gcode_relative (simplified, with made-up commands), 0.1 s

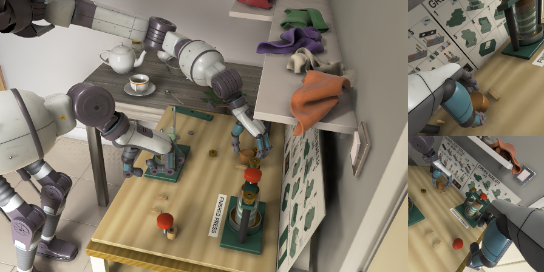R 687 -276 231, 2 1 -100, 93 37 2, 29, tips 24 24 134, 25 92 135, 8 54 93. L 881 126 49, 1 0 -100, -95 31 -2, 62, tips 22 -17 153, 34 -99 155, 9 -100 155. Base. Camera 936 -907 841, -16 80 -58, 97 24 6

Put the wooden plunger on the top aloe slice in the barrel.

T2 G91 G1 X0.0 Y0.0 Z0.0 A0.0 B0.0 C0.0 S60.1
T2 M100 (thumb) 0.1 -1.5 0.0
T2 M100 (index) 0.0 1.2 0.0
T2 M100 (middle) 0.0 1.9 0.0
